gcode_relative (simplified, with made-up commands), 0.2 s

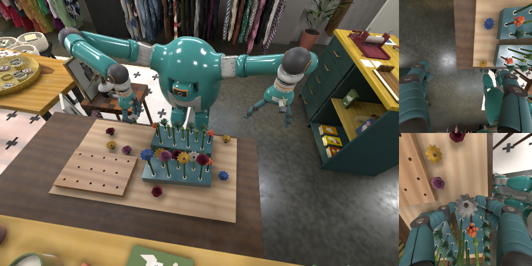R 418 -173 177, 0 -1 -100, -100 5 0, 33, tips 0 -25 144, 12 25 146, -12 25 146. L 426 395 324, 0 0 -100, 0 -100 0, 126, tips 0 75 145, 12 -74 147, -12 -74 147. Base. Camera 934 208 823, -61 -8 -79, -19 98 5

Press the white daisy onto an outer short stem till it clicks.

T1 G91 G1 X-11.1 Y41.7 Z15.0 A0.0 B0.0 C0.0 S17.8
